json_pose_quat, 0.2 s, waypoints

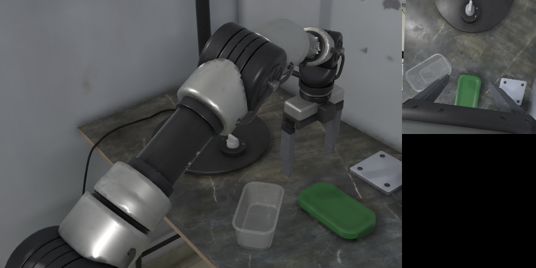R 641 213 114, 1 5 -100, 100 1 1, 118. Camera -75 -469 838, 45 70 -55, 82 -57 -6
{"arm": {"position": [0.641, 0.213, 0.114], "rotation": [0.014, -0.705, -0.709, -0.020], "gripper": 0.118}}

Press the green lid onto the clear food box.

{"arm": {"position": [0.651, 0.136, 0.087], "rotation": [-0.001, -0.706, -0.708, -0.001]}}
